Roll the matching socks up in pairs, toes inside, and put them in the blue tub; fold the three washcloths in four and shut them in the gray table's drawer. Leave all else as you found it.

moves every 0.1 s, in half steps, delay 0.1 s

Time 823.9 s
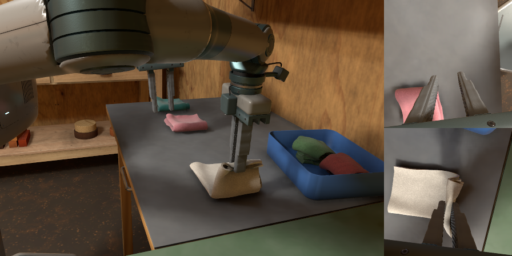C521 R526584413499600504532504406013e475505343 L480576487507600502406507468038e460496567

R497496503500500500500
hold
hold
R492500515497500499500
R487504530495500498500
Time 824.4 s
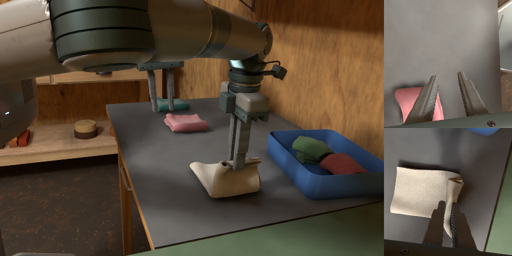C521 R526584414499600504532504405013e475505344 L480576486507600502406507468038e460496567

R483506543492500497500
R482508548492500497500
R482510546492500497500
R484512542492500497500
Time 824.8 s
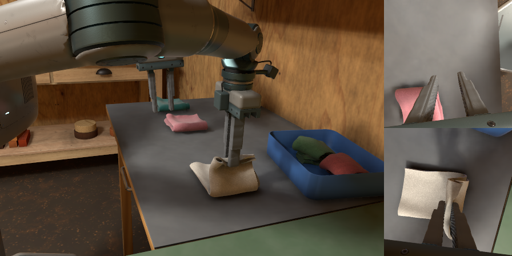C521 R523585421500600499532499405013e477504351 L480576487507600502406507468038e460496567

R484514541492500497500
R485518538492500497500
R485520538492500497500
R486520535494500496500
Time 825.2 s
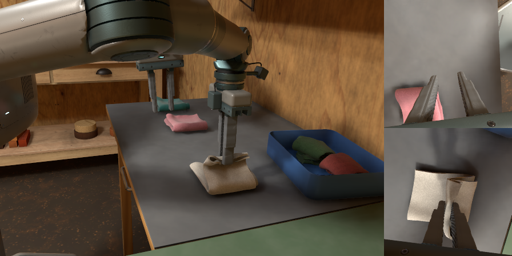C521 R521588428502600495532494406013e480504358 L480576487507600502406507468038e460496567

R487520533494500496500
R486518531494500496500
R487518530492500497500
R488516527
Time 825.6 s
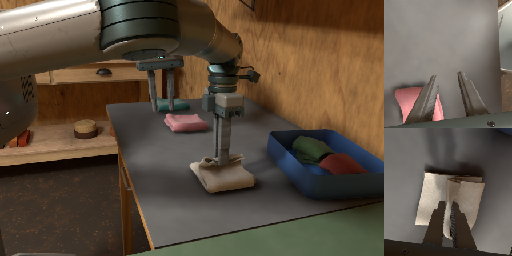C521 R519592433504600491532490406013e481504364 L480576487507600502406507468038e460496567

R489516525495500498500
R490514522495500498500
R492508517
hold
